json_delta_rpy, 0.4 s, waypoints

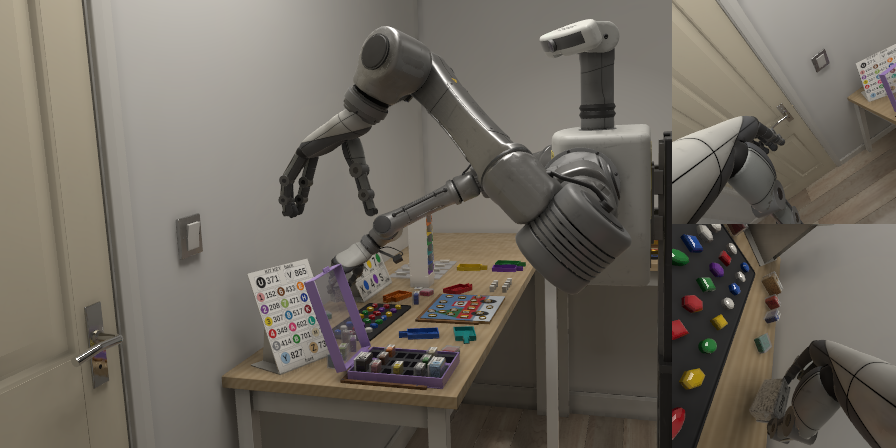R 807 -484 66, 50 -28 -82, 53 85 3, 32, tips 13 15 134, 16 81 135, 7 47 71, -11 44 63. L 393 514 456, 0 0 -100, -100 0 0, 104, tips 9 10 133, 25 -112 135, 7 -113 135, -11 -113 131. Base. Camera -41 1554 609, 38 -91 -16, -93 -37 -6

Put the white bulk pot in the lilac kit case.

{"right": {"position": {"x": -5.4, "y": 2.7, "z": 4.5}, "rotation": {"roll": 0.0, "pitch": 0.1, "yaw": 0.0}, "grip": 0.17, "thumb": {"thumb_x": 1.0, "thumb_y": 15.1, "thumb_z": -2.2}, "index": {"index_x": 1.0, "index_y": -15.0, "index_z": -3.0}, "middle": {"middle_x": 0.0, "middle_y": 1.0, "middle_z": -2.9}, "ring": {"ring_x": 0.0, "ring_y": 0.4, "ring_z": -2.0}}, "left": {"position": {"x": 0.5, "y": 0.3, "z": -0.5}}, "base": {"forward": -0.1, "left": 0.2, "turn_left": 0.0}}
